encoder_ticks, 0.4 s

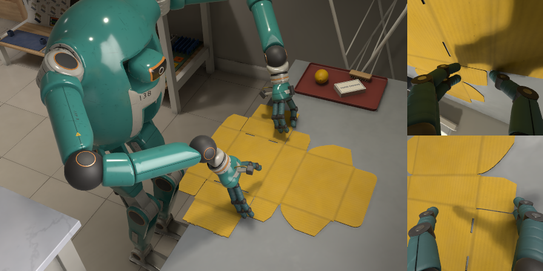R joints 70 59 -71 102 -119 47 -31, 554 -140 841, 44 33 -84, 18 -94 -28, 126, tips 0 -75 146, 12 74 147, -12 76 146. L joints 80 65 -89 99 -102 31 139, 548 174 829, 37 -40 -84, 19 92 -35, 49, tips 0 34 146, 12 -33 147, -12 -33 147. Torso joints 471. Base. Camera 896 -901 1835, -40 62 -68, 88 47 -8
2845,2720,1237,3206,690,2582,1701,126,0,-75,146,12,74,147,-12,76,146,2956,2789,1036,3171,893,2404,3632,49,0,34,146,12,-33,147,-12,-33,147,471,0,0,2048

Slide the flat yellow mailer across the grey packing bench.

2837,2722,1240,3232,672,2589,1730,126,0,-75,146,12,74,147,-12,70,148,2947,2811,1036,3197,884,2400,3640,54,0,37,146,12,-33,147,-12,-33,147,470,0,0,2048
